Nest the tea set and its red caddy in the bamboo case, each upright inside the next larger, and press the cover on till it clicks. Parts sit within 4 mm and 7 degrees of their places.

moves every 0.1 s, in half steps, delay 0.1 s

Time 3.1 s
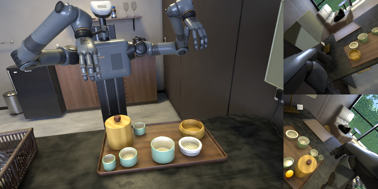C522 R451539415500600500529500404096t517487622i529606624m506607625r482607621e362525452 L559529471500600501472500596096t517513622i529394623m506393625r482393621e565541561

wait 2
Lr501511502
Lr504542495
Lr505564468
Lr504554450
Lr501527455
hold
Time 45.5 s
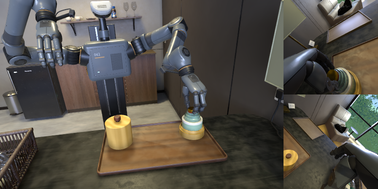C522 R424523405500600500529500404096t517487622i529606623m506607625r482607621e348521461 L544583409500600500458500591031t516478623i526431625m506430625r486458556e551506517

L498484502t500508500i501491500m500491500r500501505e495488503
L490470500t500501500i500498500m500498500r500500506
L462468498500502500500i500501500m500501500r500501505
L431474495500504500500r500501505
L410484492500506498500r500501504e477484474
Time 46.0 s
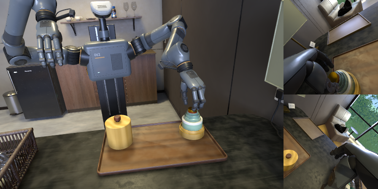C522 R424523405500600500529500404096t517487622i529606623m506607625r482607621e348521461 L541578409500600499459500591040t516482623i526425625m506426625r487458562e550503518

L398490490502506498500e470484467
L395496491502504500500r500500502e467488464
L395500491500504500500e465490464
L395500491500506500500e464494461
L395500491500506502500e460494460
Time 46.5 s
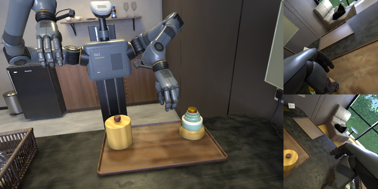C522 R424523405500600500529500404096t517487622i529606623m506607625r482607621e348521461 L514576407501600500463500593038t517480623i526426625m506427625r487460567e542500509

L395502491500504500500
L395502491500504500500
L397502492500506500500
L399504492500506502500e447500464
L411502493500506502500e448498468
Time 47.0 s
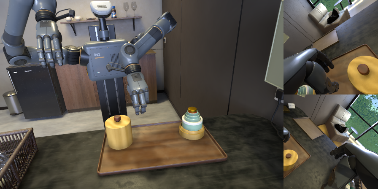C522 R424523405500600500529500404096t517487622i529606623m506607625r482607621e348521461 L486576404500600500467500595038t517480623i526426625m506427625r487460567e530500498

L426500494
L448500497500504500500
L466502499
L484500498
hold
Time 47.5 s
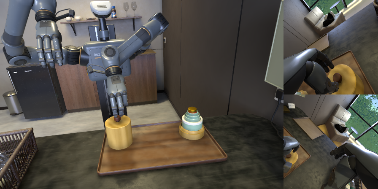C522 R424523405500600500529500404096t517487622i529606623m506607625r482607621e348521461 L468577402500600501471500596038t517480623i526426625m506427625r487460567e520500492

hold
L502512500
L502524500
L502530500
L500526500t500498500i500504500m500503500
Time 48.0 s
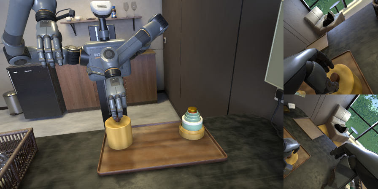C522 R424523406500600500529500404096t517487622i529606623m506607625r482607621e348521461 L468579402500600501471499596038t517480623i526426625m506427625r487460567e520502491

L500520500t500495500i499506500m500505500
L500514500i499506500m500505500
Lt500496500i499506500m500505500
Lt500496500i499506500m500505500
L502500500t500496500i499506500m500505500
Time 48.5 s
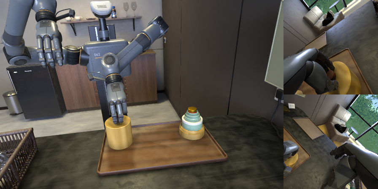C522 R424523405500600500529500404096t517487622i529606623m506607625r482607621e348521461 L468584402500600500471500596027t517476623i525433625m506432625r487460567e520504490

Lt500496500i499507500m500505500
L500500502t501500500i500502500m500501500
Lt501492498i500505498m500504498r500500499
Lt502484496i499508497m500507497r500500497
L500498500t502478493i499510496m500509496
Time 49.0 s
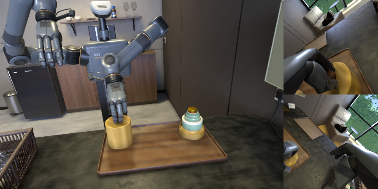C522 R424523405500600500529500404096t517487622i529606623m506607625r482607621e348521461 L468584402500600500471500596021t517474624i525438625m506436625r487460567e520504490

L502488500r500500497e499490504
L510476502t502479493i499511496m500510496r500500497e504482511
L532462503t502480494i499512496r500500497e522478521
L556454506r500500497e538478531
L576448507r500500497e548476541
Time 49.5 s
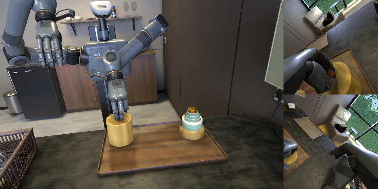C522 R424523405500600500529500404096t517487622i529606623m506607625r482607621e348521461 L472578403500600500471500596018t517472623i525438625m506437624r487459561e524500494

L588448509e551478546
L592446510r500499497e551480548
L590448510e548484550
L590450510e543490548
L592450510e539492547
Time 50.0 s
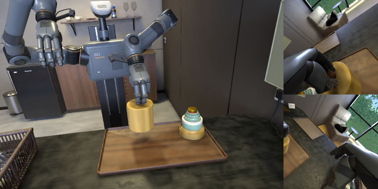C522 R424523405500600500529500404096t517487622i529606623m506607625r482607621e348521461 L496565405500600500471500596018t517472623i525438625m506437624r487459557e537495507

L592450510r500499499e535494547
L592450510e531496544
L592454510e528498539
L594456509e525500536
L596462509e523504534
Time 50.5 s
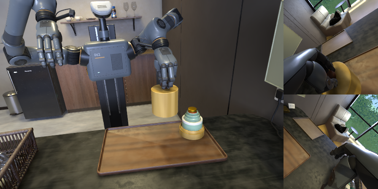C522 R424523405500600500529500404096t517487622i529606623m506607625r482607621e348521461 L519553408500600500471500596018t517472623i525438625m506437624r486458556e544495517

L594470511e520506529
L584486508e518508522
L568504507e515512516
L542518503e510512508
L516522502e505508503
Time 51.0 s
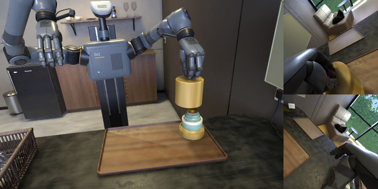C522 R424523406500600500529500404096t517487622i529606623m506607625r482607621e348521461 L542548410500600500471500596018t517472623i525438625m506437624r486458556e550497524

L504514501
hold
hold
hold
hold
L499510496
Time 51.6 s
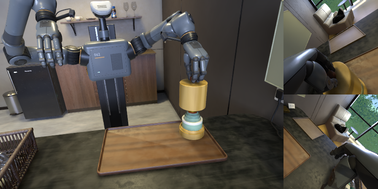C522 R424523405500600500529500404096t517487622i529606623m506607625r482607621e348521461 L544551410500600500471500596018t517472623i525438625m506437624r486458556e550498524

L500526492498500498500
L499544494
L500554498
L500558500
L500554500e502512492
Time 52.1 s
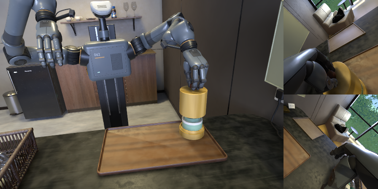C522 R424523405500600500529500404096t517487622i529606623m506607625r482607621e348521461 L544560409501600500471501596018t517472623i525438625m506437624r486458556e551500522

L500548500e502510492
L500540500e501508494
L500534502t501480494
L500528502
L500522500
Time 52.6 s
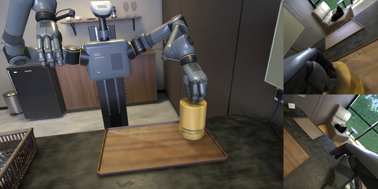C522 R424523405500600500529500404096t517487622i529606623m506607625r482607621e348521461 L544573409501600500471501596018t517472623i525438625m506437624r486458556e552503521

L500518500
L500514500
L500514500
L500516500
L502524500
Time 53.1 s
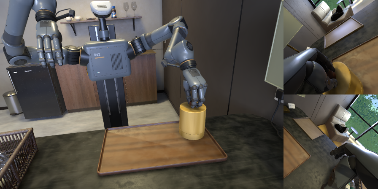C522 R424522406500600500529500404096t517487622i529606623m506607625r482607621e348521461 L544577409501600499471501596018t516472623i525439625m506437624r486458556e552505520

L502530500
L504532501
R503502495500500500500 L504532499
L504530499
L504520501
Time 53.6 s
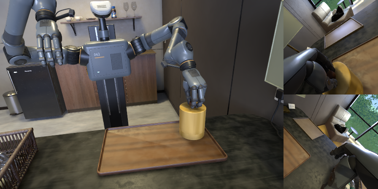C522 R424522406500600500529500404096t517487622i529606623m506607625r482607621e348521461 L544577409501600498471502596018t516472623i525439625m506437624r486458556e552506519

L504506501
L502496500
L502490500
L502488500
hold
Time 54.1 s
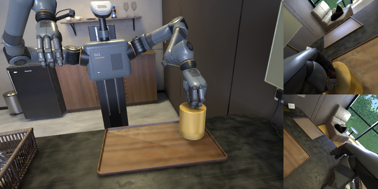C522 R424523405500600500529500404096t517487622i529606623m506607625r482607621e348521461 L544577409501600500471500596018t516473623i525439625m506437624r486458556e552505520

hold
hold
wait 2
L498498502t502484496i499508498m500508497
L498500502t501495499i500503499m500503499
L500500502t500501500i500499500m500499500
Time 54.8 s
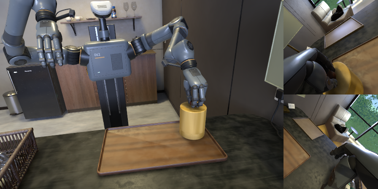C522 R424523405500600500529500404096t517487622i529606623m506607625r482607621e348521461 L544577409501600500471501596019t516472623i525439625m506436625r486458556e552505520

Lt500501500i500499500
Lt500501500i500498500m500498500
L500498502t500502500i500498500m500498500
L500484502t500505500i501493500m500494500r500501502
L501466506t500502500i500495500m500498500r500501504e498484510
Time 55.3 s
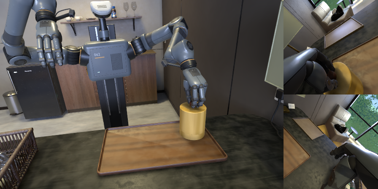C522 R424523405500600500529500404096t517487622i529606623m506607625r482607621e348521461 L544576409501600499471501596024t516475624i525436625m506434625r486458556e552505520

L508450528t500506500i501492500m500493500r500501505e505476534
L517442555t501510500i501489500m500490500r500501505
L522448568t501515500i501485500m500485500r500501505
L520456566502502502500t501511500r500501505
L515472551t500506500
